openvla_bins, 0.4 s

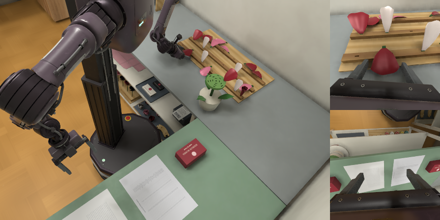R -322 193 934, 32 67 67, 72 -63 29, 110. L 132 -369 1578, 65 1 76, 47 77 -42, 84. Base. Camera 1822, 8 -58 -81

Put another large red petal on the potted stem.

128 128 128 128 128 128 255 128 129 130 128 128 128 102 128 128 128
